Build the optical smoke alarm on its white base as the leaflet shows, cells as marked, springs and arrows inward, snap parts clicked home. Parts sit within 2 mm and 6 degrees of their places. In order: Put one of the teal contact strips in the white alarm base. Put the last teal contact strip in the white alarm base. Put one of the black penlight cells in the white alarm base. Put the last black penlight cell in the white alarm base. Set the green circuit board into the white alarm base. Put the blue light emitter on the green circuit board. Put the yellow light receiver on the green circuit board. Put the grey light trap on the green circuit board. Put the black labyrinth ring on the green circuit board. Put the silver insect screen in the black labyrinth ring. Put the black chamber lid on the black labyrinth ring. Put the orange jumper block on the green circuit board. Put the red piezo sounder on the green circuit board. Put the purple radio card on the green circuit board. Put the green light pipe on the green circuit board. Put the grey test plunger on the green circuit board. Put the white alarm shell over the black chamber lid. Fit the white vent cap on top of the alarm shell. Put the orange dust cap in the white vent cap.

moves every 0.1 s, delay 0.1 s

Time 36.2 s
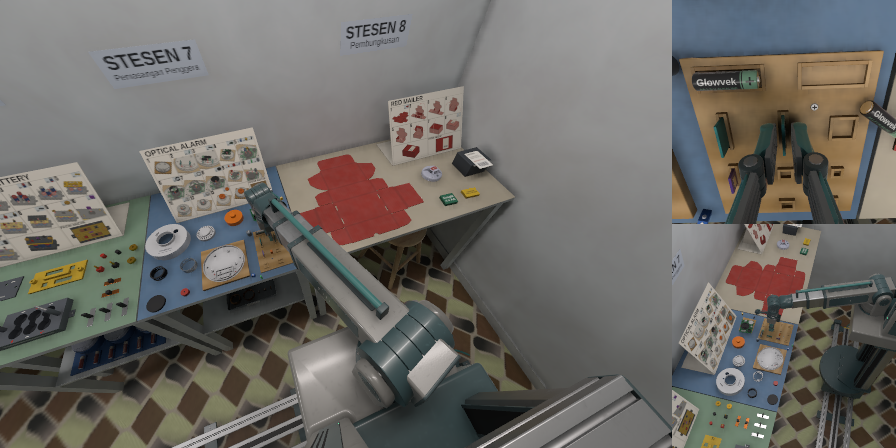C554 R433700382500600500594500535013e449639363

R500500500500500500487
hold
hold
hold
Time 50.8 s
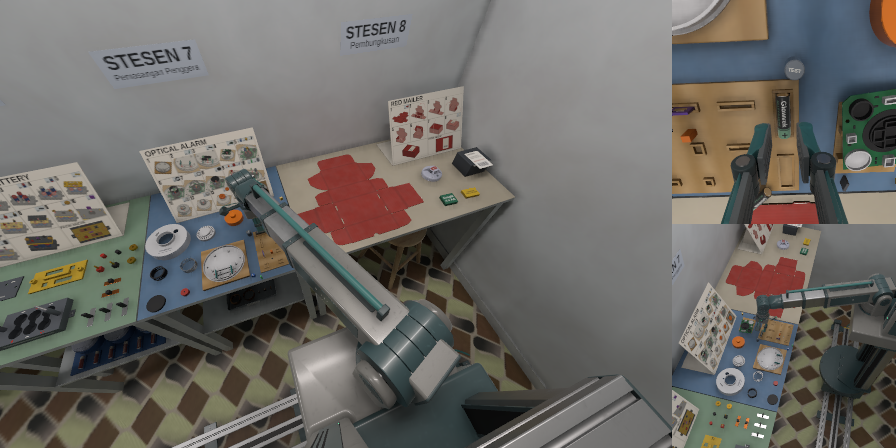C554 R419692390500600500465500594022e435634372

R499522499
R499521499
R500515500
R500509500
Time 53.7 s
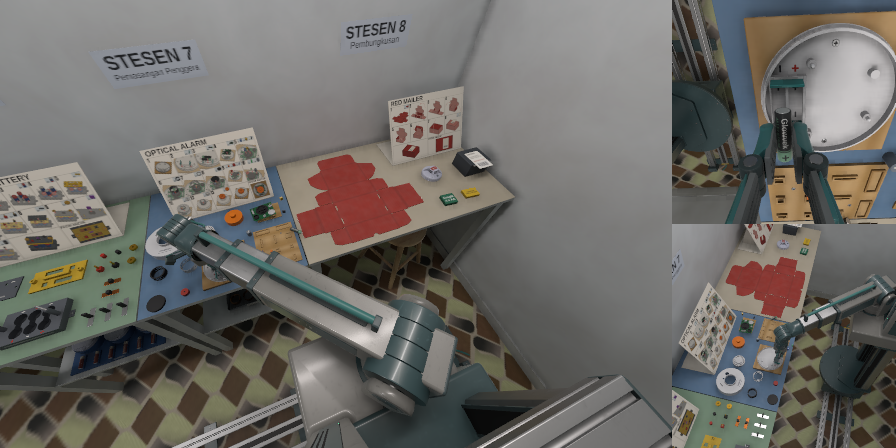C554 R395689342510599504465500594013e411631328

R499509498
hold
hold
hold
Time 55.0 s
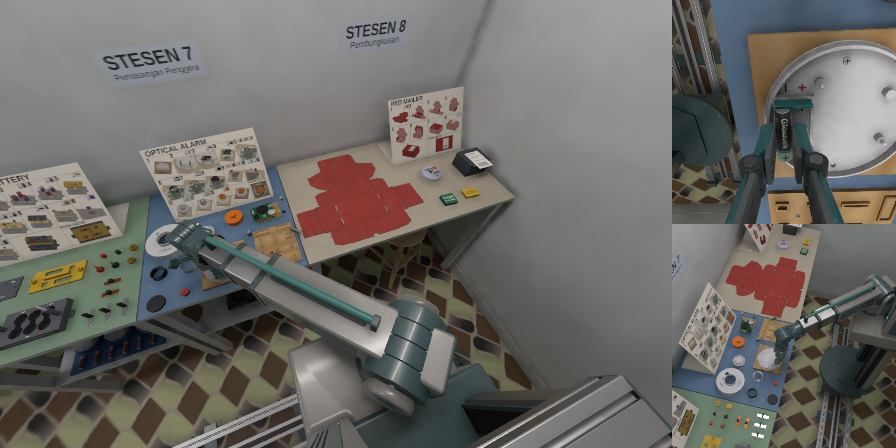C554 R394695342502600500465500594013e415635330

R500508500
hold
hold
hold
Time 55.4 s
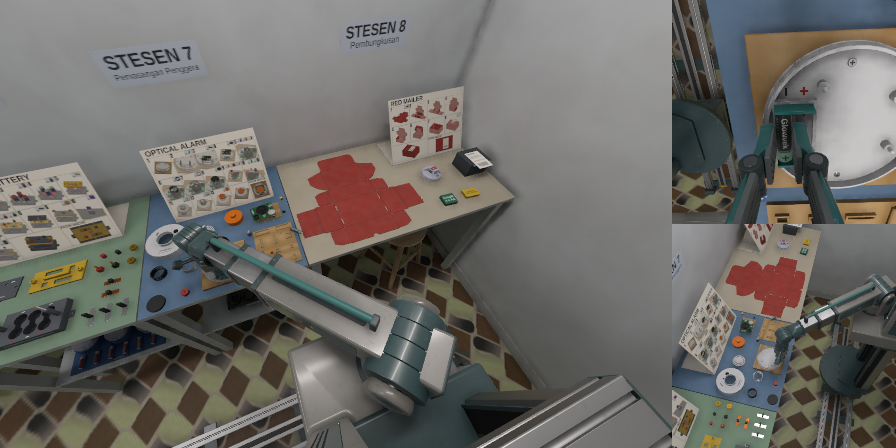C554 R394698342500600500465500594013e416638330

R500500500500500500510
R500500500500500500505
hold
hold
R500499500
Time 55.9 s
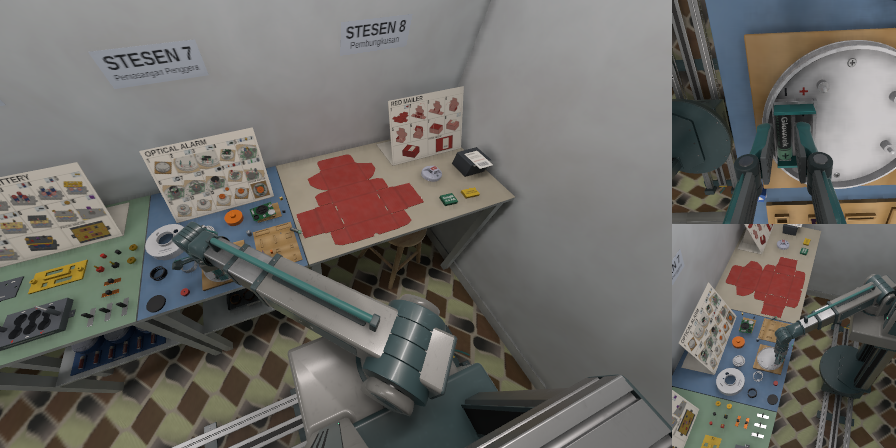C554 R394698342500600500465500594018e416638330

R501488501
R504477504500501500500
R518473515500505501500
R534478528500511501504
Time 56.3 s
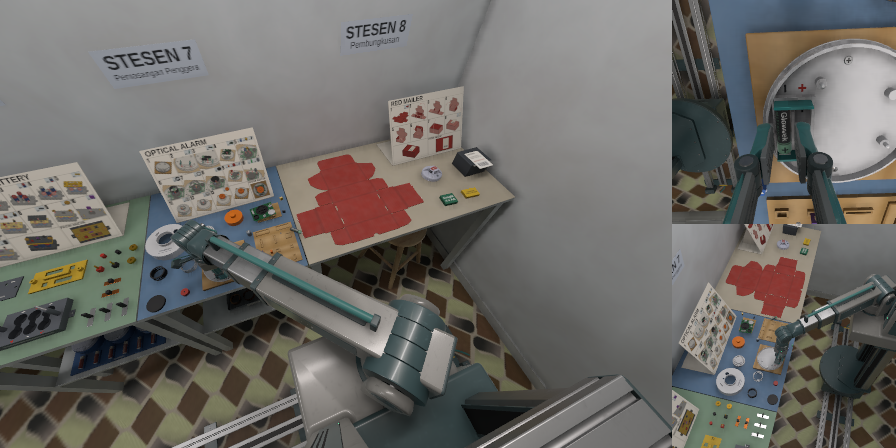C554 R395695342500600500465500594018e417635330

R549488539500515502500
R555494544501517502500
R558498546501518502500
R559499548501519502500
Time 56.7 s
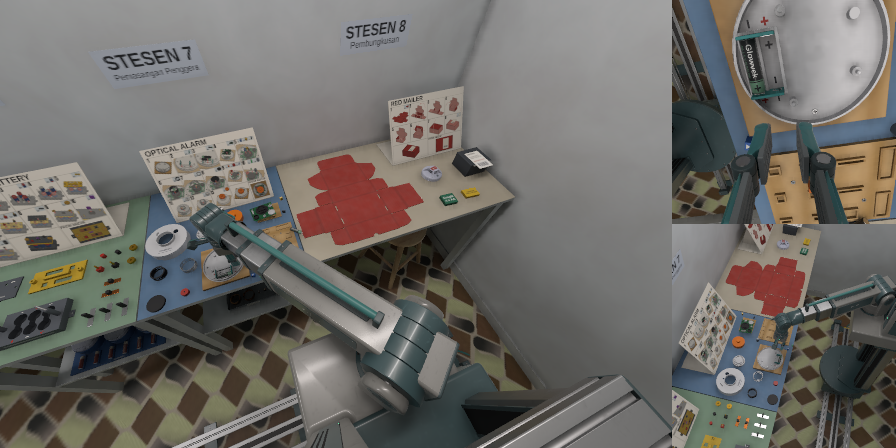C554 R411689355497600501482499598022e435630341

R559500548500519502500
R559500548500519502500
R559500547500518502500
R558501547501518502500
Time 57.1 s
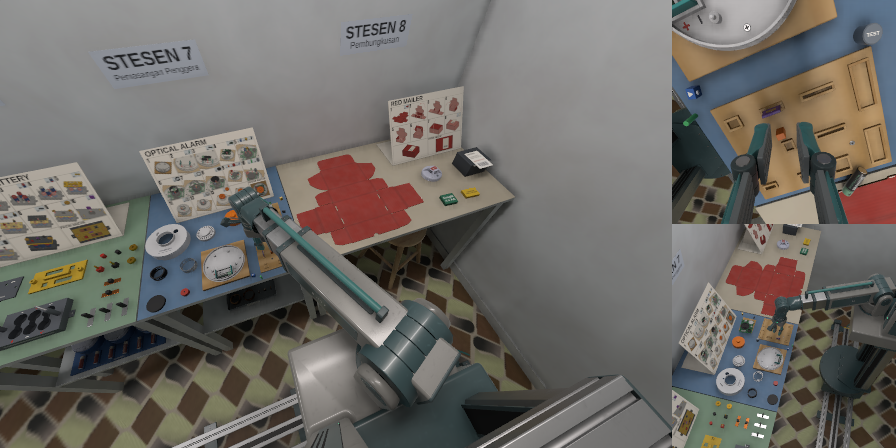C554 R431689372495600501504499600022e453630354

R557502546501518502500
R553505544501517502500
R542510534500513502500
R528513523500509501500
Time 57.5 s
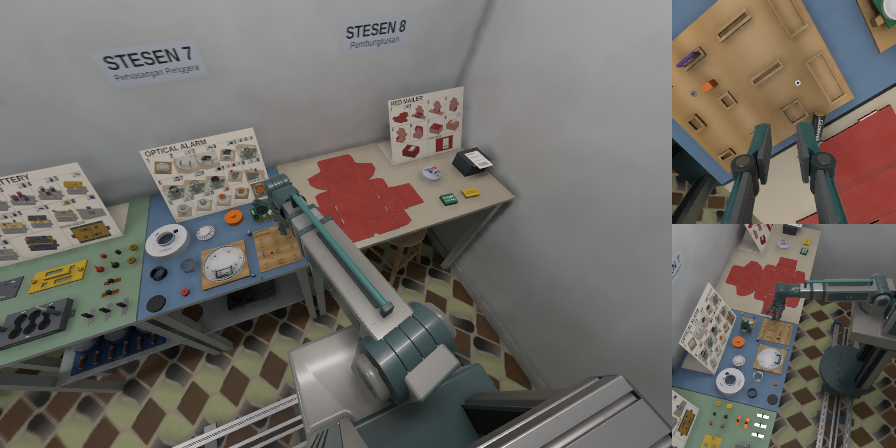C554 R450690387492600503525499597022e469631365

R514511512
R506507506
hold
hold
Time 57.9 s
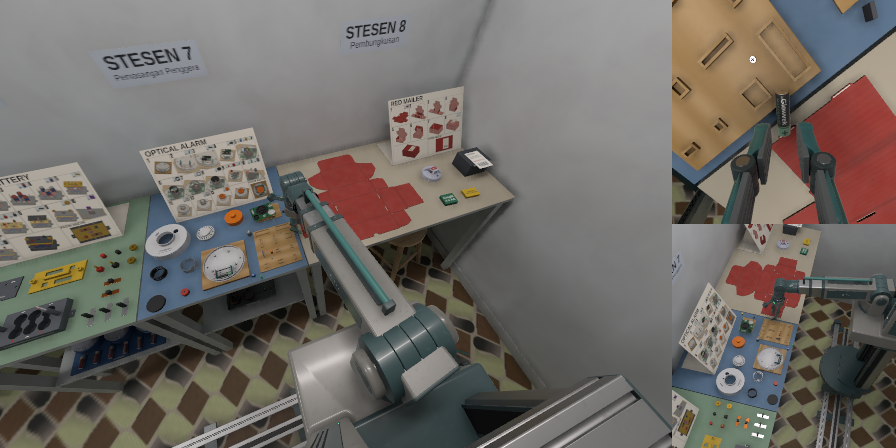C554 R455693392491600503530500595022e472634368

hold
R498501501497500502500
R497503503494500505500
R495507504492500506500
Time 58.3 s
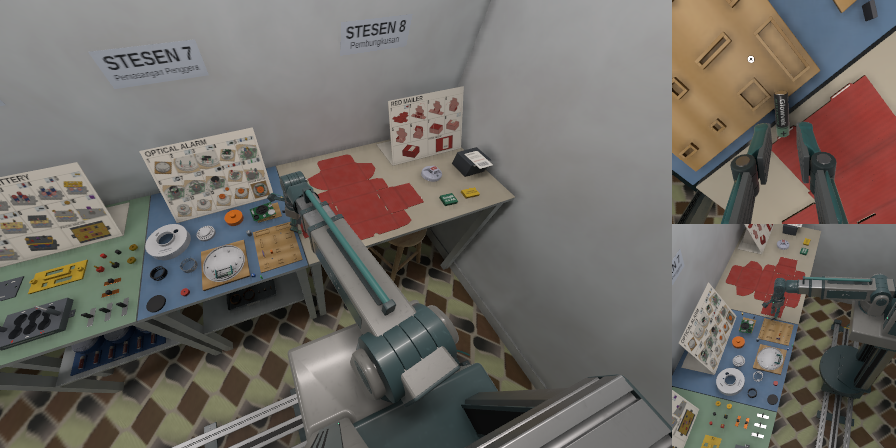C554 R455693392490600502530501595022e472634368

R494511504492500506500
R494515501494500504500
R496518500
R498516499
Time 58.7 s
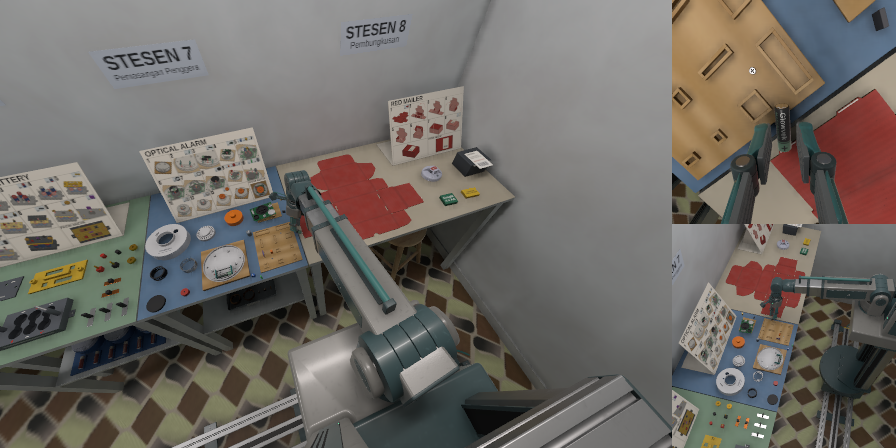C554 R453697393484598493530511595022e473637374

R498512499
hold
hold
R500501500
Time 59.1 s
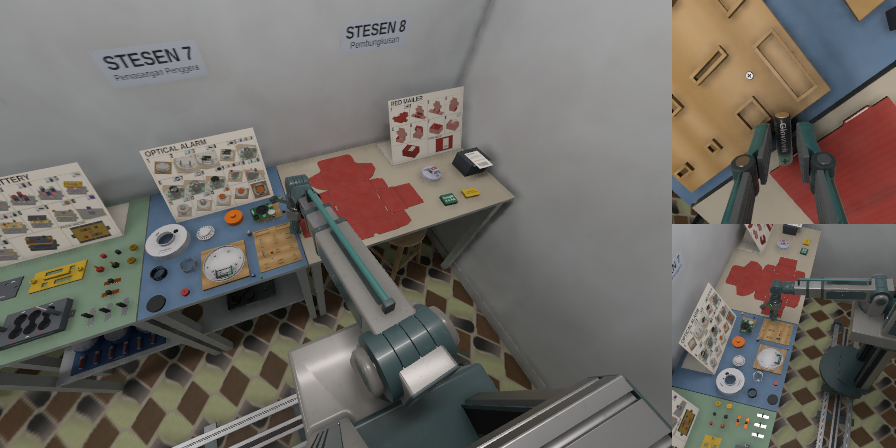C554 R452701392484598493530512595022e473641375

R500501500500500500484
hold
hold
hold
hold
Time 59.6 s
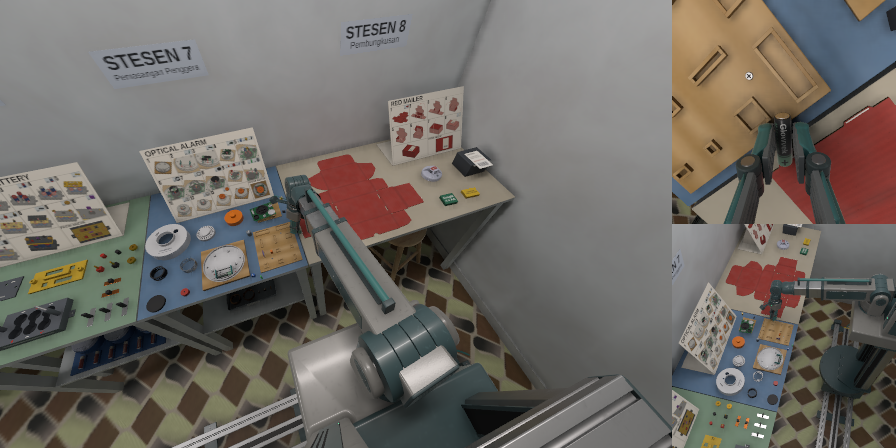C554 R452701393484598493530512595014e473641375

hold
hold
hold
R500486499
R497473498499503499500
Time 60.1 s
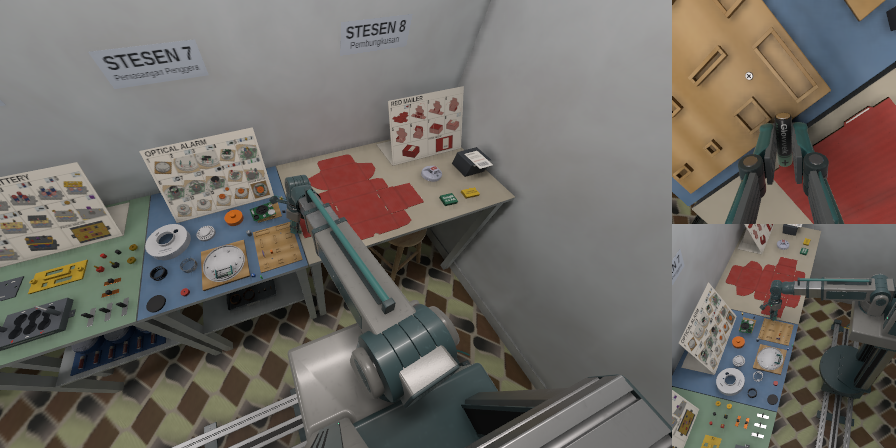C554 R452701392484598493530512595013e473641375

R487467490496516498500
R474471481493530496500
R464481472491542494500
R460489469490547492500
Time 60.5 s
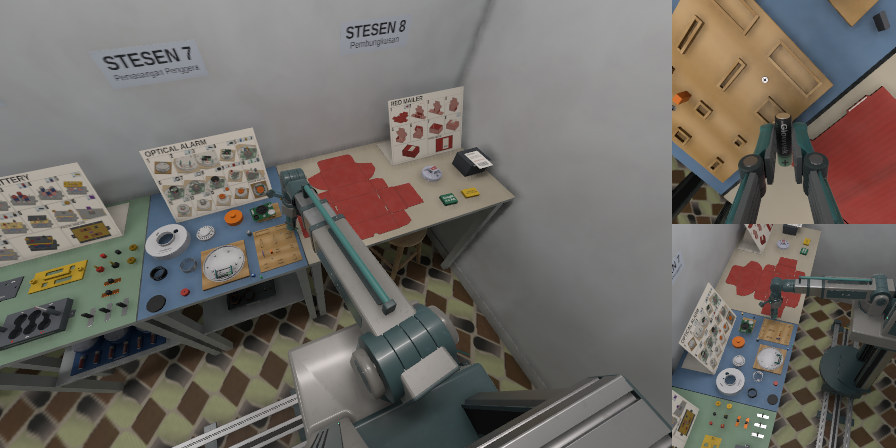C554 R447691389485599491550515586013e466632371

R458494468489549492500
R458496468489550491500
R458496468490550491500
R458496467491550490500
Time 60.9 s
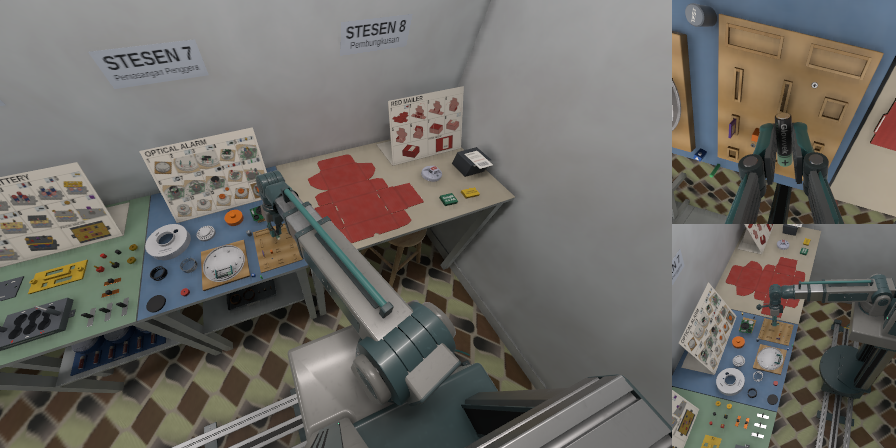C554 R433689378489599487589515543013e452631364

R458496468491550490500
R458497468491550489500
R458497468492550488500
R458497468492550487500
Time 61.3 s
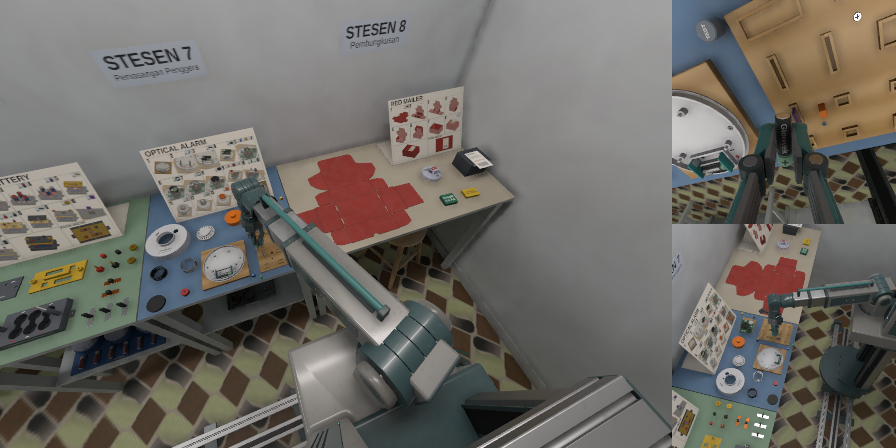C554 R419688367493598482599505485013e438630358

R458496467493550487500
R458497468493550487500
R458499468494549486500
R460502470495546487500
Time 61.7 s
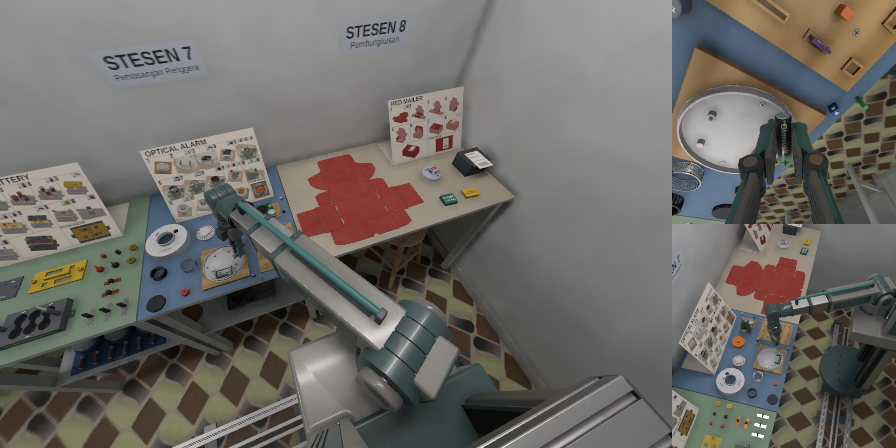C554 R406687357496598478578489439013e428630353

R468508476496537489500
R478512483497526492500
R489514491498514496500
R495513496
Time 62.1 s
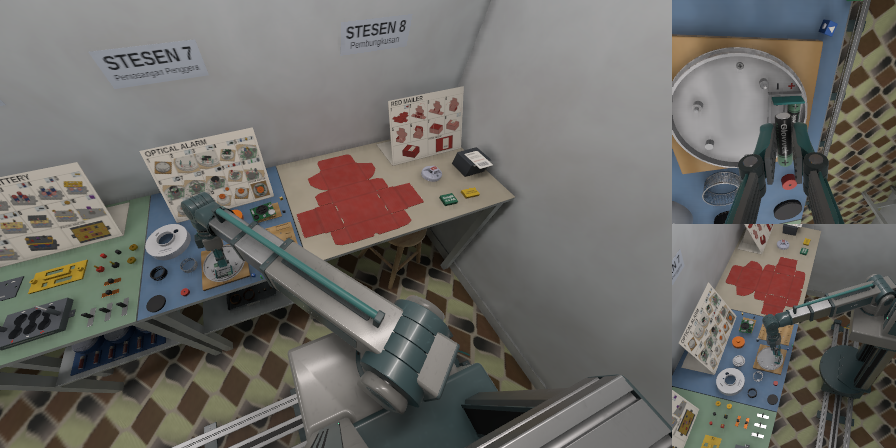C554 R394689348499597474538477411013e415633348

R499508499
R500504500
hold
hold
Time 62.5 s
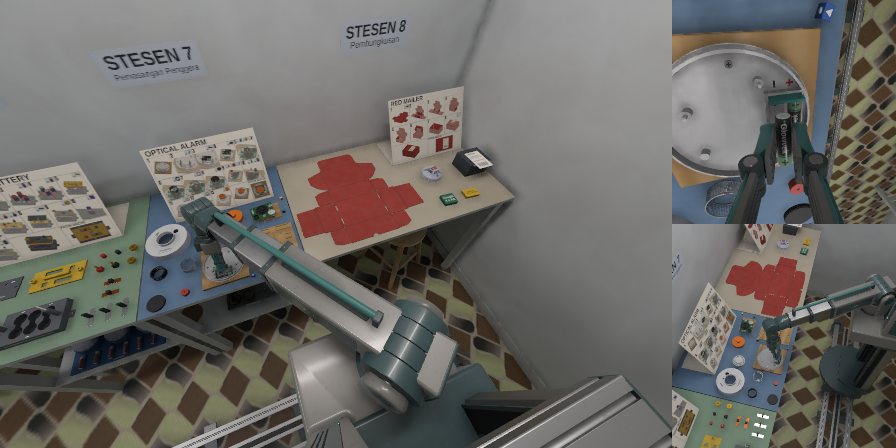C554 R393692347499596474536476410013e415635348

hold
R500504500
R500507501
R501507501500500499500
R501504501501500498500
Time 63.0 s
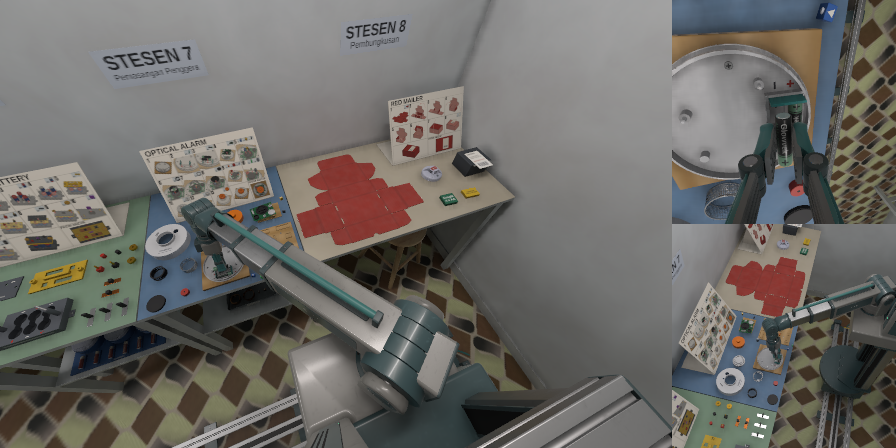C554 R393693347499596474536476410013e415636348

R501503500502500494500
R500503500504499491500
R499506500503499491500
R498508500
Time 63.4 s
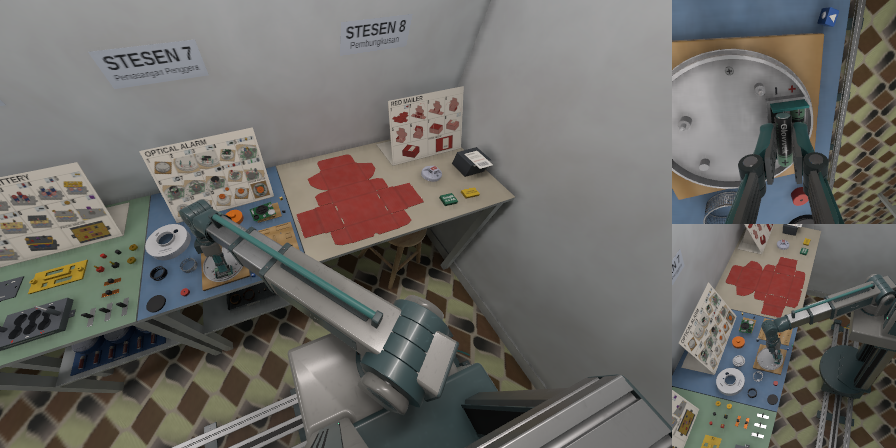C554 R394695347506597476534476409013e410637347

R499508499
R500507500
R500504500
hold
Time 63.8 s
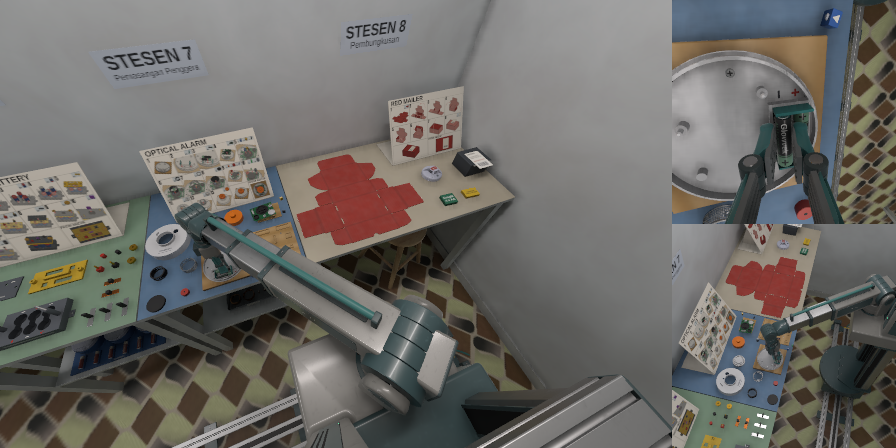C554 R393697347509597477534476409013e409639347

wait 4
R499500500
hold
hold
R499500500500500500510
R499500500500500500505
hold
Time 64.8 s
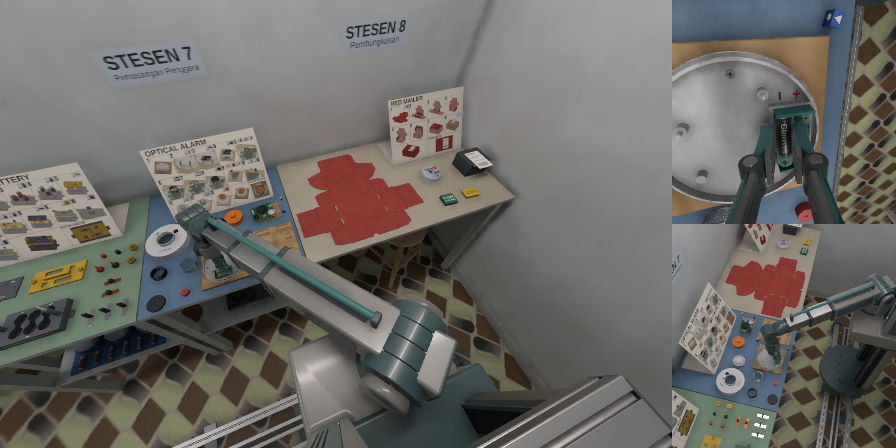C554 R393697347509597477534475409017e409639347

hold
hold
hold
R500496500
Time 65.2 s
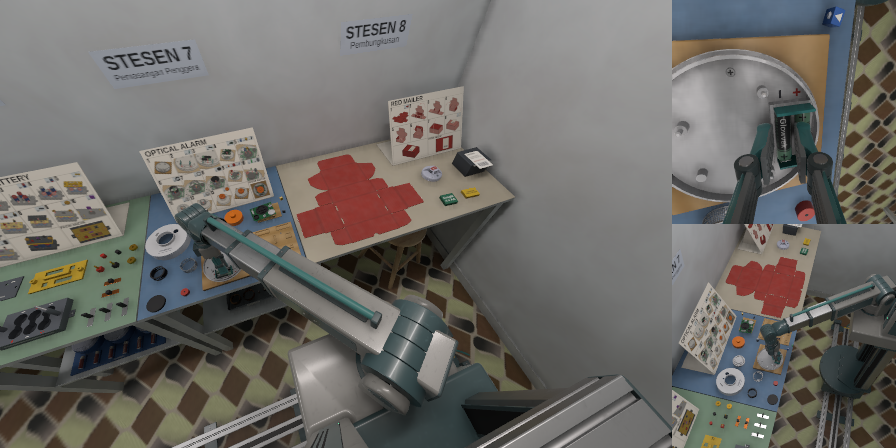C554 R393697347509597477534475409018e409639347

R499489502
R501481510500495502500
R505477522501487504500
R511480538502476507540
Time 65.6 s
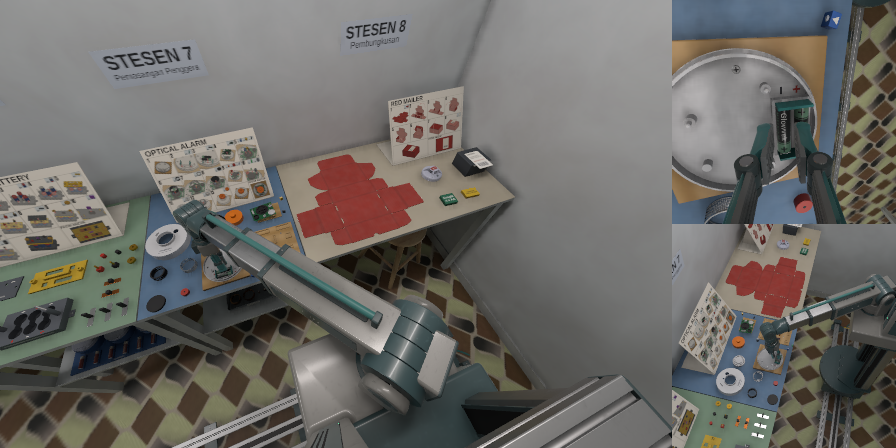C554 R393693349508597477537476410018e409637347

R516488554503464509540
R519495567503456510540
R521500573504452510540
R521502574504450510540
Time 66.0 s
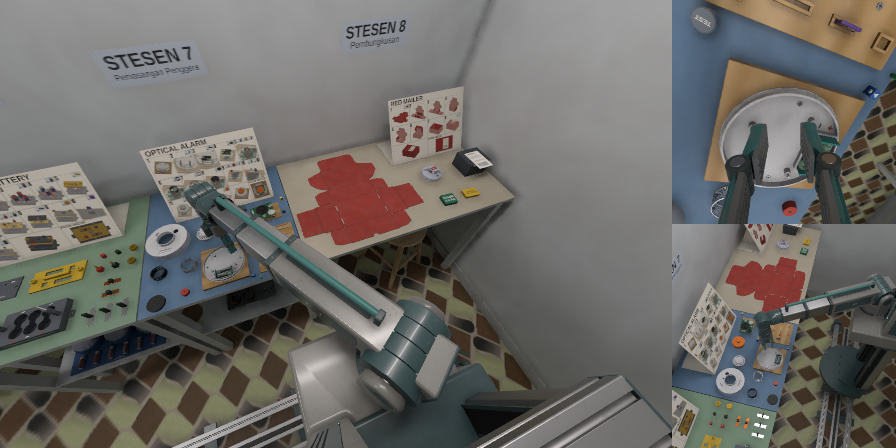C554 R398689367506598483572484433035e413632359

R522503573505450509540
R521503574505449508540
R522502574506449507527
R521502573506450506500
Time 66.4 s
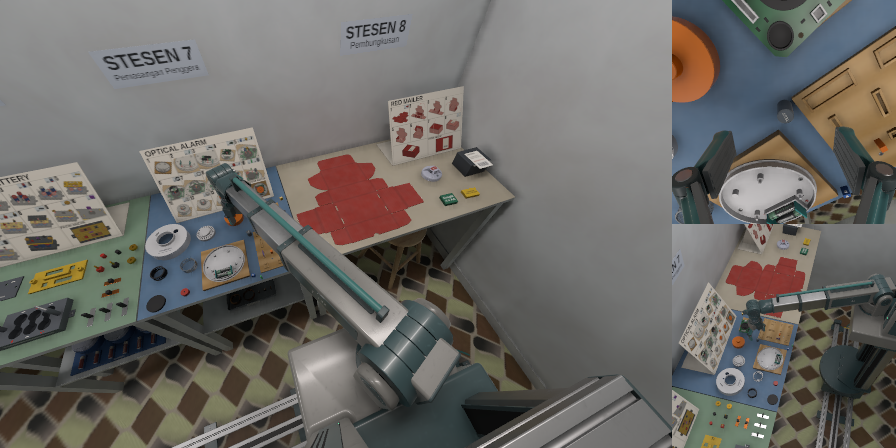C554 R406690393503600491599496484090e420632377

R521503570506452504500
R517507559506459503500
R512514542505470502500
R507515524503483501500
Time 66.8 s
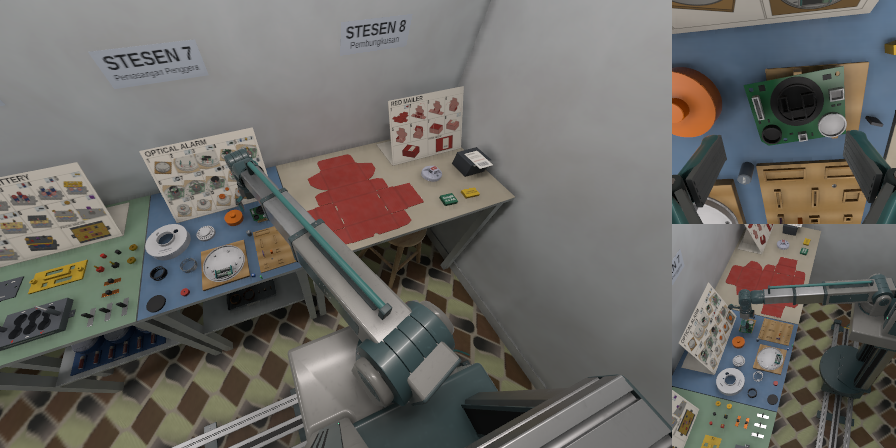C554 R413692417500600499592501540096e428634397

R503511511
R501505504
R500502501501499500500
hold
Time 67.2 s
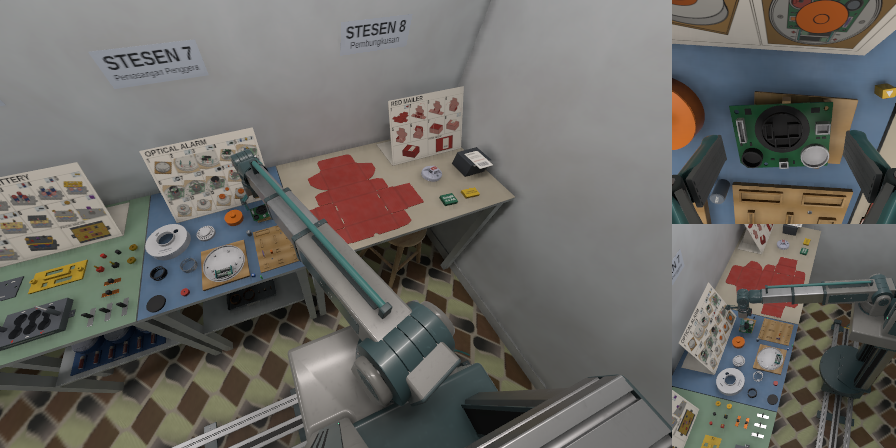C554 R413695420500600500589500546096e429636400

R500500500
hold
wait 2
R500510499
R500518498
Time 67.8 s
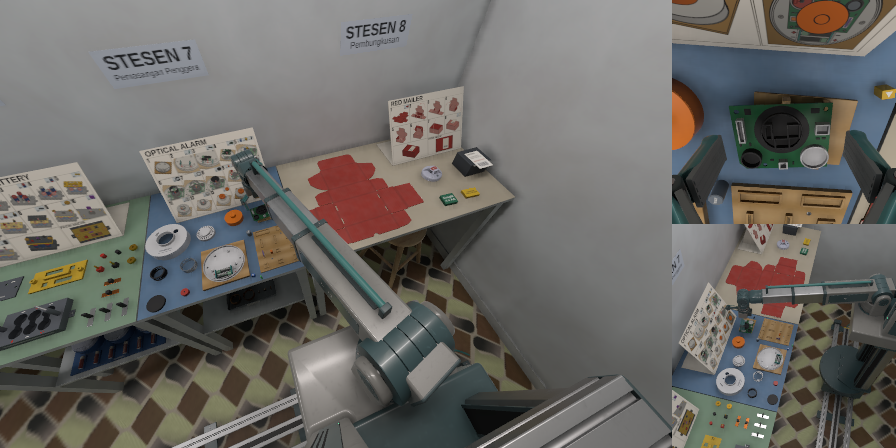C554 R413696420500600501589500546096e429637399

R500521498
R500515499
R500508500
hold
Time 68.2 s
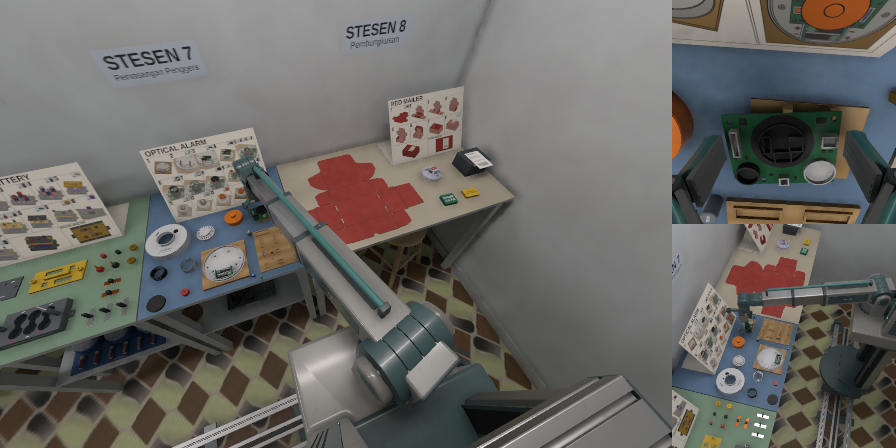C554 R413701419500600501589500546096e429641399

hold
R500500500500500500480
hold
hold
hold
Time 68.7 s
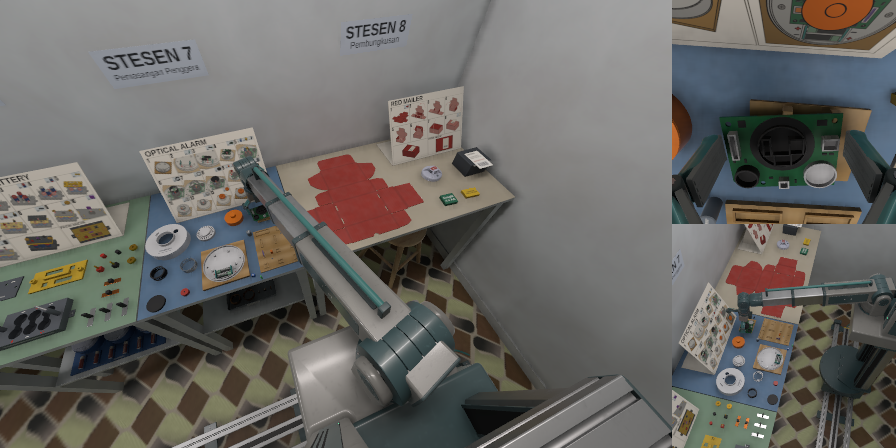C554 R413702419500600501589500546090e429642399

hold
hold
hold
hold
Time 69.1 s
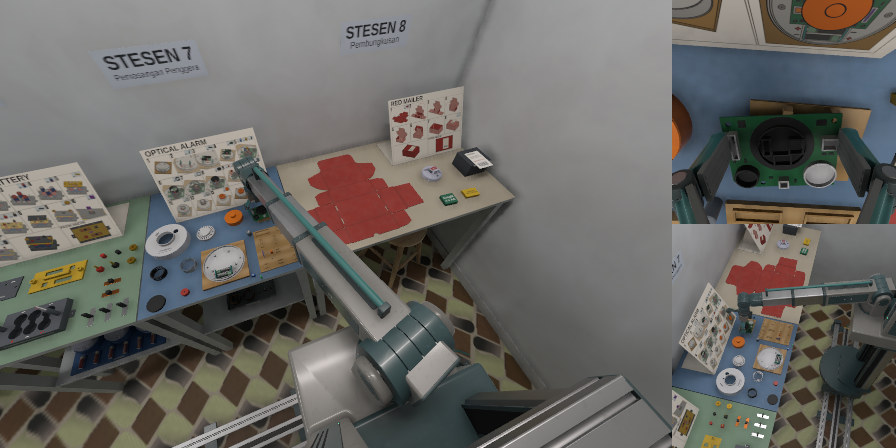C554 R413702419500600501589500546087e429642399

R499487496500496500500
R497476491500489500500
R492473480500474500500
R489481470500461499500
R486491463500451499500
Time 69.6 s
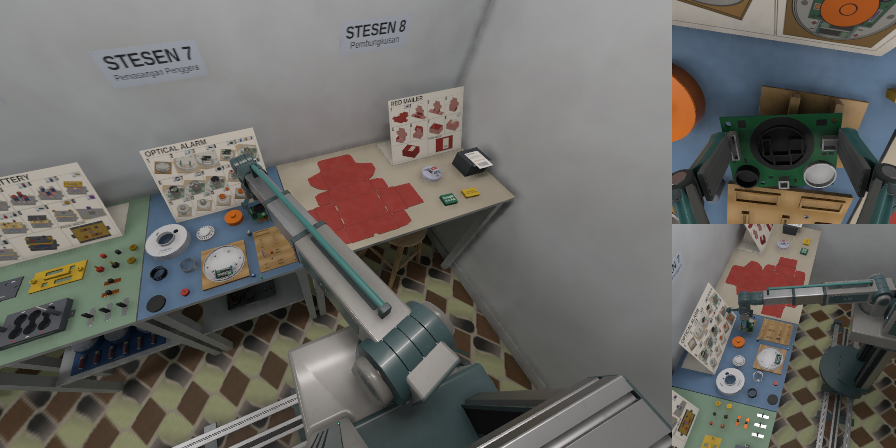C554 R412695415499600501579500561087e427635394

R485495460500448499500
R485497460499447500500
R485497460499447500500
R485498460499447500500
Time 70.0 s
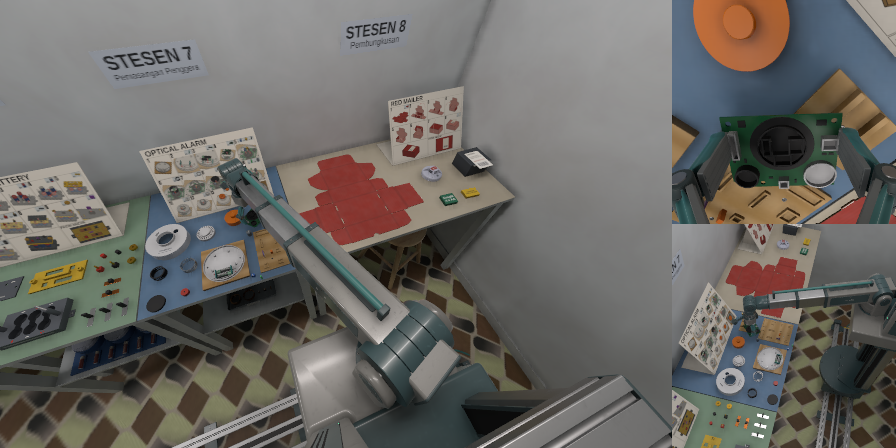C554 R408693403500600501537499593087e424634384

R485498460500447500500
R485498460500447500500
R485498461500447500500
R485497460500447500500
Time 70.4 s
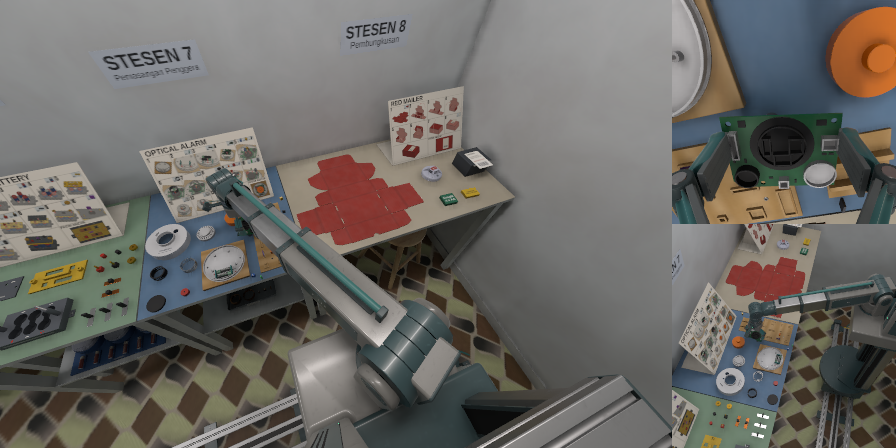C554 R402692388500600501468500595087e419633369

R485497460500447500500
R486498460499446500500
R485498460499446500500
R485499460499447500500
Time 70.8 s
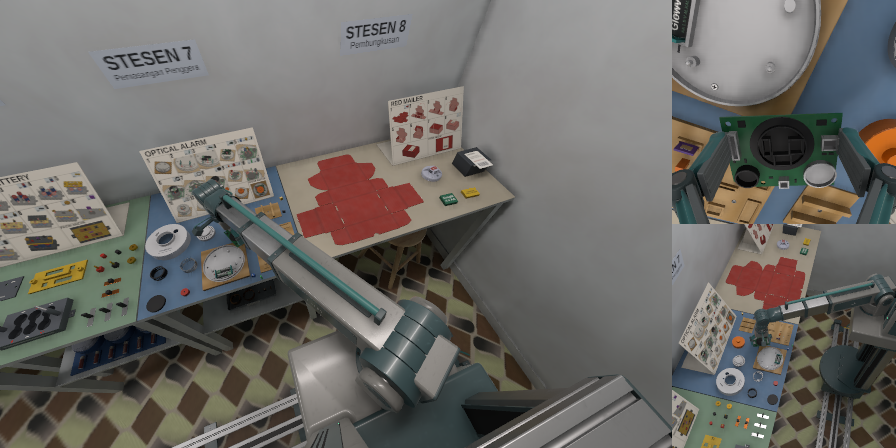C554 R397692376500600501423500564087e417633360

R485499460500447500500
R486501461500448500500
R487503463500450500500
R489509470499459500500
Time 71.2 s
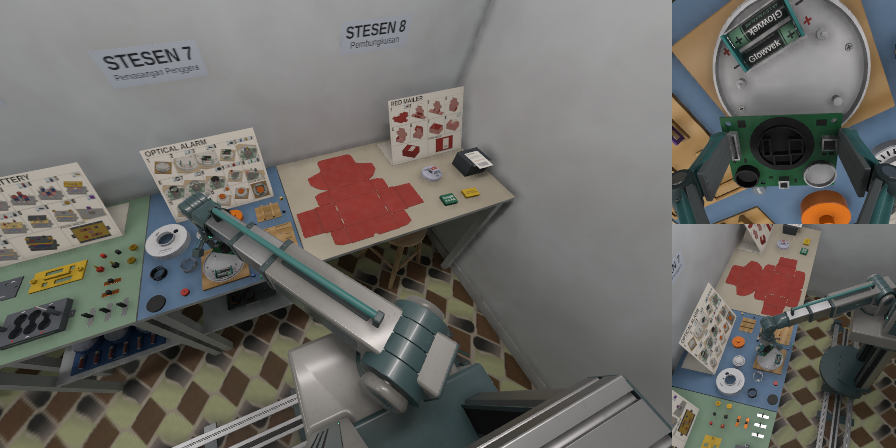C554 R392691363500600500400500506087e413633348

R492513478499470500500
R495515488499484500500
R498513494500493500500
R499508498
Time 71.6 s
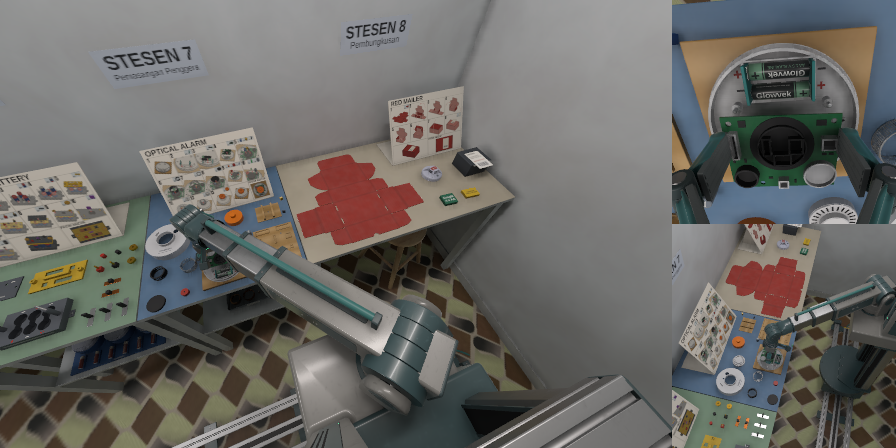C554 R389696354500600500406500466087e410637341

R500504500
hold
hold
hold
